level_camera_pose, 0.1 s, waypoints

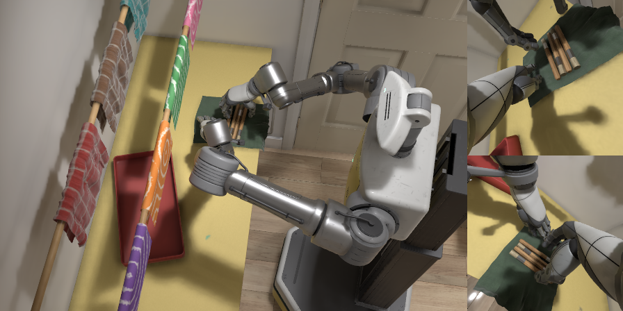R 20 1606 1021, 6 100 -1, -99 6 12, 60, tips 12 13 134, 25 89 136, 7 89 136, -11 90 132. L -85 1676 933, -22 96 -17, 7 -16 -98, 41, tips 30 -105 101, 29 -157 102, 5 -166 110, -19 -156 105. Base. Camera 2441, 0 88 47, 100 0 0
R505902505506600499401506512060t500500500i500500500m500500500r500500500 L479919483478596483507484402041t500500500i500500500m500500500r500500500 B500500500

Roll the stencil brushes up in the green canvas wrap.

R503905505510600499401510512079t498490500i500510500m500510500r500510500 L479919483478596482507483402039m501501501 B500499500
